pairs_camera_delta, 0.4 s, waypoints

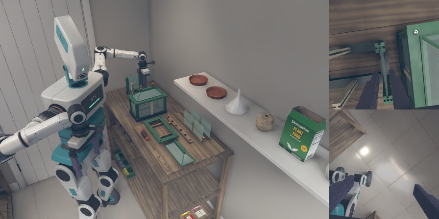R -331 231 1118, 0 83 56, -32 53 -79, 128. L -161 -182 2050, 1 83 56, 49 49 -72, 22. Base. Camera 1159, 0 -83 -56

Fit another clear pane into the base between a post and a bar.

R: position x=+0 y=+0 z=-1 | L: position x=+50 y=-39 z=-50 rotation rx=-4.3 ry=-10.1 rz=-4.8 grip=+6 | base forward=+0 left=+0 turn_left=+0.0
